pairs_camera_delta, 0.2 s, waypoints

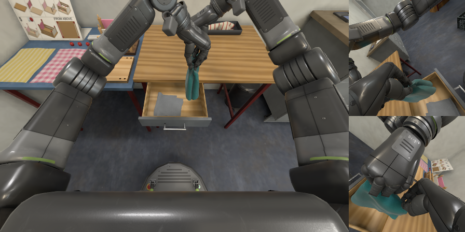R 76 -274 479, -2 46 89, -100 -5 1, 0, tips 15 37 124, 23 50 126, 4 49 125, -13 47 122, -28 49 110. L 76 -186 431, 1 46 89, -100 4 0, 0, tips 14 -34 125, 22 -48 125, 4 -50 126, -13 -47 121, -28 -48 109. Base. Head 0 54. Camera 1288, 0 -49 -87

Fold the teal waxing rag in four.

R: position x=+0 y=+0 z=+0 thumb thumb_x=+1 thumb_y=+14 thumb_z=-5 index index_x=-2 index_y=-10 index_z=-3 middle middle_x=+1 middle_y=-4 middle_z=-2 ring ring_x=+0 ring_y=+1 ring_z=+0 little little_x=+0 little_y=+0 little_z=+0 | L: position x=+0 y=+0 z=+0 grip=-1 thumb thumb_x=+2 thumb_y=-20 thumb_z=-7 index index_x=-1 index_y=+7 index_z=-3 middle middle_x=+0 middle_y=+4 middle_z=-2 ring ring_x=+0 ring_y=+0 ring_z=+0 little little_x=+0 little_y=-1 little_z=+0 | base forward=+0 left=+0 turn_left=+0.0
